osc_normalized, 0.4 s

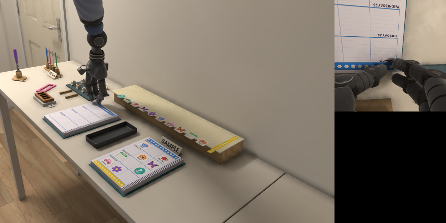R 800 82 -8, -1 12 -99, -13 98 12, 8, tips 0 -17 177, 15 13 178, -15 14 178. Camera 380 -1062 530, 51 74 -44, 84 -55 5

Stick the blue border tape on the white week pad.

[-0.003, -0.018, -0.054, 0.001, 0.000, 0.061, 0.92, 0.000, 0.000, 0.000, 0.000, 0.000, 0.000, 0.000, 0.000, 0.000]
